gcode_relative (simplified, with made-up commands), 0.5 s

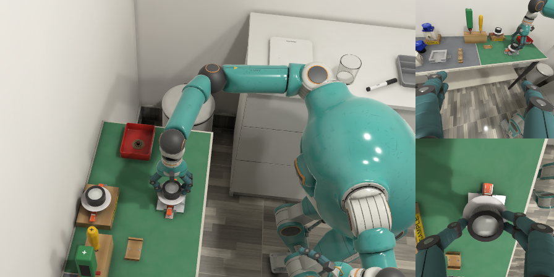R 562 -25 849, 0 1 -100, -100 9 0, 61, tips 0 -40 146, 12 39 146, -12 39 147. L 295 384 1034, 71 -40 -58, -46 -89 5, 126, tips 0 75 145, 12 -74 147, -12 -74 147. Base. Camera 673 905 2305, -14 -60 -79, -99 14 6

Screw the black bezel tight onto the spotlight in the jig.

T1 G91 G1 X0.2 Y0.6 Z0.0 A-0.1 B-0.3 C38.9 S37.2
T1 M100 (thumb) 0.0 18.6 -3.6
T1 M100 (index) 0.0 -12.8 -2.0
T1 M100 (middle) 0.0 -13.8 -2.0
